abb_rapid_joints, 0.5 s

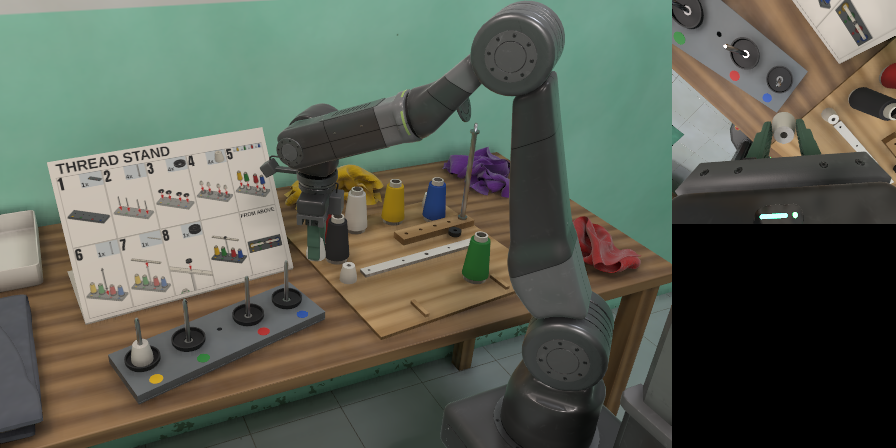R joints -41 26 89 0 66 -14, 443 244 148, 0 -1 -100, 82 -58 1, 34. Torso joints 357. Base. Camera -488 649 777, 78 -37 -50, -41 -91 3
MoveAbsJ [-40.9,25.8,88.5,-0.4,66.0,-13.8], vmax, fine, tool0;
g_MoveTo 33.7;
Set_torso [356.5];
Set_base [0.0,0.0,0.0];

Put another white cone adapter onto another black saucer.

MoveAbsJ [-51.8,32.9,74.5,-0.1,72.7,-3.0], vmax, fine, tool0;
g_MoveTo 28.8;
